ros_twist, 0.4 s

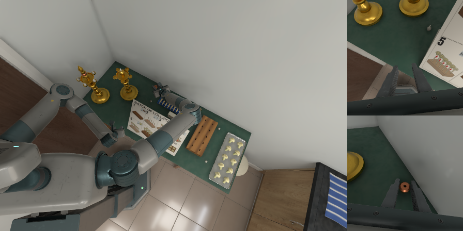R 741 -362 35, 70 32 -64, 41 -91 0, 31. L 370 -88 86, 50 4 -87, 8 -100 0, 39. Base. Camera 51 -370 1227, 33 -10 -94, -6 -99 9

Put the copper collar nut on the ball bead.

right_twist: {linear: {x: -0.001, y: 0.011, z: 0.131}, angular: {x: -0.01, y: 0.01, z: -0.25}}
right_gripper: {position: 0.000}
left_twist: {linear: {x: 0.000, y: 0.000, z: 0.000}, angular: {x: 0.00, y: 0.00, z: 0.00}}
left_gripper: {position: 0.039}
cmd_vel: {linear: {x: 0.000, y: 0.000}, angular: {z: 0.000}}
